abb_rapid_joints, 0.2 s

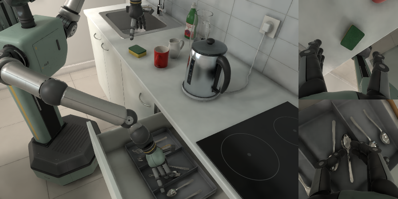R joints 96 18 -137 44 -33 11 -154, 853 -297 688, 56 -4 -83, 26 -94 22, 15, tips 0 -16 144, 23 14 146, 0 16 147, -23 96 135. L joints 158 27 -144 93 -80 55 -138, 502 284 1030, 0 0 -100, 0 -100 0, 126, tips 0 76 145, 23 -74 147, 0 -74 147, -23 -74 147. Torso joints 510. Camera 922 -796 1540, -23 72 -66, 95 31 1
T_ROB_R: MoveAbsJ [96.3,17.7,-136.7,44.5,-32.8,10.9,-153.9], vmax, fine, tool0;
T_ROB_R: g_MoveTo 14.7;
T_ROB_R: Set_thumb [0.0,-16.5,143.9];
T_ROB_R: Set_index [23.0,13.8,146.3];
T_ROB_R: Set_middle [0.0,15.9,146.8];
T_ROB_R: Set_ring [-23.0,96.2,134.7];
T_ROB_L: MoveAbsJ [158.3,27.1,-143.8,93.3,-80.1,55.3,-138.1], vmax, fine, tool0;
T_ROB_L: g_MoveTo 126.1;
T_ROB_L: Set_thumb [0.0,75.7,144.9];
T_ROB_L: Set_index [23.0,-74.0,146.6];
T_ROB_L: Set_middle [0.0,-74.0,146.6];
T_ROB_L: Set_ring [-23.0,-74.0,146.6];
Set_torso [509.8];

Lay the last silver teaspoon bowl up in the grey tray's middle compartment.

T_ROB_R: MoveAbsJ [98.1,18.1,-136.6,45.9,-33.9,11.2,-153.9], vmax, fine, tool0;
T_ROB_R: g_MoveTo 21.2;
T_ROB_R: Set_thumb [0.0,-24.5,145.9];
T_ROB_R: Set_index [23.0,15.8,146.3];
T_ROB_R: Set_middle [0.0,15.6,146.9];
T_ROB_R: Set_ring [-23.0,103.0,128.9];
T_ROB_L: MoveAbsJ [158.3,27.1,-143.8,93.4,-80.1,55.3,-138.1], vmax, fine, tool0;
